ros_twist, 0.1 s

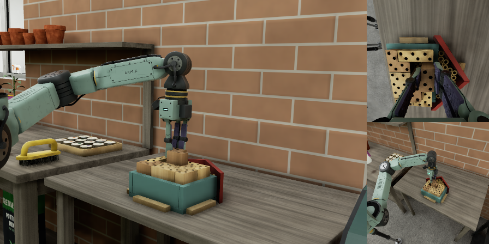R 721 -79 121, -4 -1 -100, 99 11 -4, 27. Base. Camera -19 -880 360, 69 71 -14, 72 -69 3

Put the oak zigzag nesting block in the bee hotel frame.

twist: {linear: {x: -0.002, y: 0.004, z: -0.054}, angular: {x: 0.00, y: 0.03, z: 0.01}}
gripper: {position: 0.018}
cmd_vel: {linear: {x: 0.000, y: 0.000}, angular: {z: 0.00}}
